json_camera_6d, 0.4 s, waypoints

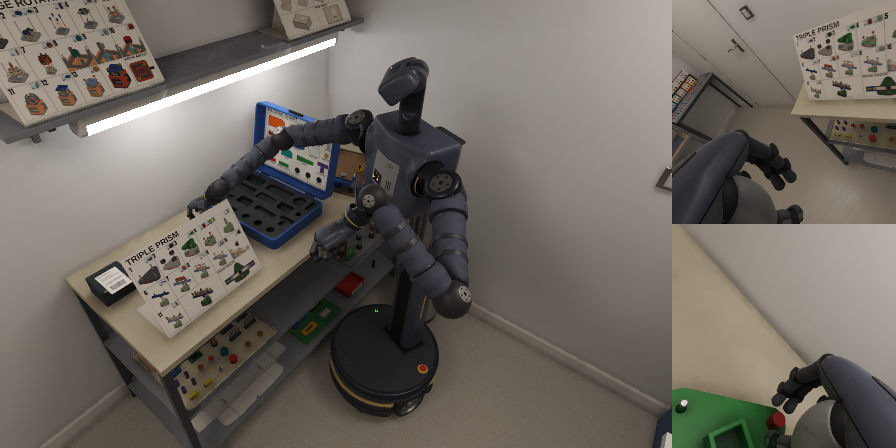R -567 -9 1757, -10 77 63, -94 -29 20, 24, tips 15 28 125, 24 66 126, 6 66 125, -10 41 64, -22 39 58. L -19 89 1155, -2 77 64, 99 -9 14, 21, tips 15 -29 125, 24 -65 125, 7 -65 125, -10 -41 66, -21 -39 60. Base. Camera 1192, 2 -77 -64
{"right": {"position": [-0.567, -0.009, 1.757], "rotation": [-0.334, 0.573, -0.749, -0.937, -0.290, 0.197], "gripper": 0.024, "thumb": [0.015, 0.028, 0.125], "index": [0.024, 0.066, 0.126], "middle": [0.006, 0.066, 0.125], "ring": [-0.010, 0.041, 0.064], "little": [-0.022, 0.039, 0.058]}, "left": {"position": [-0.019, 0.089, 1.155], "rotation": [-0.169, -0.632, 0.756, 0.986, -0.095, 0.141], "gripper": 0.021, "thumb": [0.015, -0.029, 0.125], "index": [0.024, -0.065, 0.125], "middle": [0.007, -0.065, 0.125], "ring": [-0.010, -0.041, 0.066], "little": [-0.021, -0.039, 0.060]}, "base": [0.000, 0.000, 0.000]}

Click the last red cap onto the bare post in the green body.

{"right": {"position": [-0.564, -0.045, 1.730], "rotation": [-0.342, 0.572, -0.746, -0.935, -0.288, 0.208], "gripper": 0.024, "thumb": [0.015, 0.028, 0.125], "index": [0.024, 0.065, 0.125], "middle": [0.007, 0.066, 0.125], "ring": [-0.010, 0.041, 0.066], "little": [-0.021, 0.039, 0.060]}, "left": {"position": [-0.019, 0.089, 1.155], "rotation": [-0.169, -0.632, 0.756, 0.986, -0.095, 0.141], "gripper": 0.022, "thumb": [0.015, -0.028, 0.125], "index": [0.024, -0.066, 0.126], "middle": [0.007, -0.065, 0.125], "ring": [-0.010, -0.041, 0.066], "little": [-0.022, -0.039, 0.059]}, "base": [0.000, 0.000, 0.000]}
